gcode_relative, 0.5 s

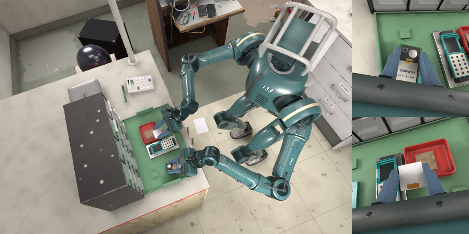R 632 13 66, 78 2 -63, 0 -100 -3, 42. L 632 196 72, 73 -26 -63, -33 -94 0, 33. Base. Camera 640 474 1067, -10 -45 -89, -93 35 -7

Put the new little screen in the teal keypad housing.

T1 G91 G1 X27.2 Y52.1 Z-13.1 A1.3 B0.0 C0.2 S32.3
T2 G91 G1 X0.0 Y0.0 Z0.0 A0.0 B0.0 C0.0 S0.0
